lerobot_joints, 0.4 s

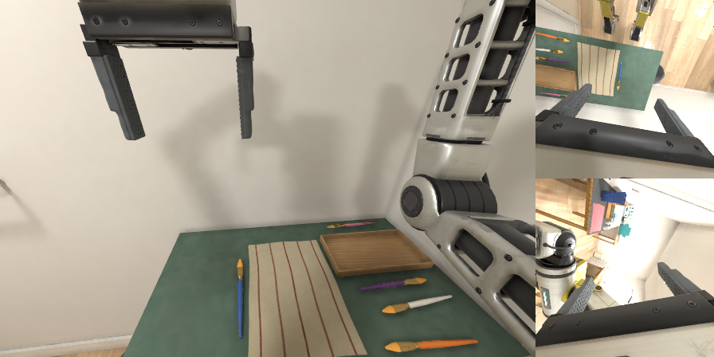R joints 85 11 1 87 6 106 59, 193 -273 599, -99 8 -15, -17 -52 84, 110. L joints 153 20 -111 86 -32 100 -120, 334 69 466, 0 0 -100, 0 100 0, 110. Torso joints 399. Base. Head -3 27. Camera 131 -5 502, 89 -5 -45, -5 -100 0
{"right_j1.pos": 85.2, "right_j2.pos": 10.9, "right_j3.pos": 0.9, "right_j4.pos": 87.5, "right_j5.pos": 6.4, "right_j6.pos": 105.9, "right_j7.pos": 58.8, "right_grip.pos": 100, "left_j1.pos": 153.4, "left_j2.pos": 20.0, "left_j3.pos": -111.1, "left_j4.pos": 86.0, "left_j5.pos": -32.4, "left_j6.pos": 100.5, "left_j7.pos": -120.1, "left_grip.pos": 100, "t1.pos": 398.8, "forward.pos": 0.0, "left.pos": 0.0, "turn_left.pos": 0.0, "pan.pos": -2.9, "tilt.pos": 26.6}

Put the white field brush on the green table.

{"right_j1.pos": 85.8, "right_j2.pos": 24.5, "right_j3.pos": -20.6, "right_j4.pos": 93.3, "right_j5.pos": -19.0, "right_j6.pos": 102.5, "right_j7.pos": 31.5, "right_grip.pos": 100, "left_j1.pos": 153.5, "left_j2.pos": 19.9, "left_j3.pos": -111.1, "left_j4.pos": 85.6, "left_j5.pos": -32.4, "left_j6.pos": 100.7, "left_j7.pos": -120.2, "left_grip.pos": 100, "t1.pos": 397.5, "forward.pos": 0.0, "left.pos": 0.0, "turn_left.pos": 0.0, "pan.pos": -2.9, "tilt.pos": 26.5}
